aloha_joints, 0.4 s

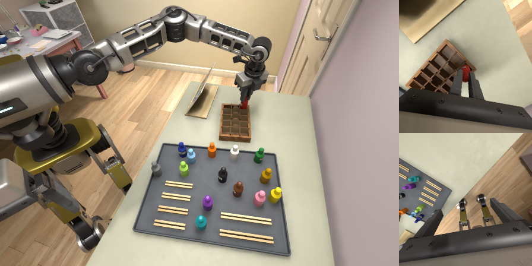R joints 115 11 -90 85 114 -97 76, 403 16 267, 0 0 -100, 0 -100 0, 110. L joints 20 100 -39 66 -79 83 136, 256 686 87, -13 3 -99, 24 97 0, 14. Torso joints 375. Base. Camera 623 184 560, -54 38 -75, 62 79 -4
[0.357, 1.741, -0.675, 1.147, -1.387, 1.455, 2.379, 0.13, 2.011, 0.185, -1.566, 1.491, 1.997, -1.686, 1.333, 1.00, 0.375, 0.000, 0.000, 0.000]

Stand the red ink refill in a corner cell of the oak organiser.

[0.345, 1.720, -0.700, 1.140, -1.386, 1.414, 2.381, 0.00, 2.010, 0.185, -1.567, 1.492, 1.997, -1.685, 1.333, 1.00, 0.375, 0.000, 0.000, 0.000]
